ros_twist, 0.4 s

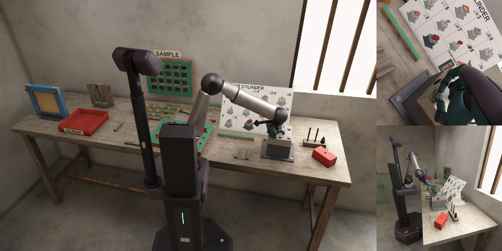R 265 -437 136, 3 -17 -99, 99 15 0, 4, tips 11 34 107, 19 62 108, 7 45 63, -10 43 56, -22 41 51. Base. Camera -972 -184 1055, 81 13 -57, 12 -99 -5

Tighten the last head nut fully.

twist: {linear: {x: 0.003, y: 0.000, z: 0.000}, angular: {x: 0.00, y: 0.00, z: 0.40}}
gripper: {position: 0.010}
thumb: {thumb_x: -0.028, thumb_y: -0.080, thumb_z: 0.051}
index: {index_x: -0.016, index_y: 0.084, index_z: 0.058}
middle: {middle_x: 0.000, middle_y: 0.000, middle_z: 0.000}
ring: {ring_x: 0.000, ring_y: -0.003, ring_z: 0.000}
little: {little_x: 0.000, little_y: 0.000, little_z: 0.000}
cmd_vel: {linear: {x: 0.000, y: 0.000}, angular: {z: 0.000}}
